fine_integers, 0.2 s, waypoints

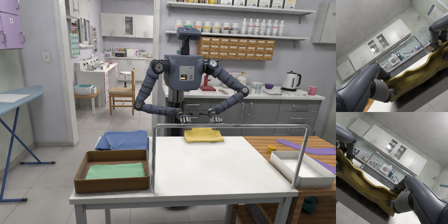R 410 -71 59, 77 0 -64, 64 -4 77, 3, tips 16 36 125, 22 55 127, 4 54 126, -12 46 121, -28 49 109. L 443 101 60, 72 -27 -64, -61 18 -77, 6, tips 15 -33 125, 22 -54 127, 4 -55 126, -12 -48 122, -28 -49 109. Base. Camera 1665 -623 614, -91 28 -31, 28 96 4
41028,-7088,5923,17375,16699,8164,343,1570,3606,12495,2172,5469,12679,402,5428,12642,-1237,4551,12077,-2802,4904,10944,44288,10119,6037,-14573,20136,-9750,564,1539,-3350,12506,2188,-5368,12654,353,-5459,12640,-1212,-4825,12154,-2755,-4890,10919,0,0,0

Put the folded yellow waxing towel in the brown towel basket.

41992,-7267,8659,17729,16973,7916,0,1867,7012,10892,1917,3326,11755,468,4385,12107,-1181,4332,11963,-2754,4983,10942,45152,9940,8671,-14864,20461,-9414,0,1929,-6776,10947,1964,-3373,11731,459,-4365,12097,-1140,-4450,11968,-2772,-4962,10917,-8,-1,-5
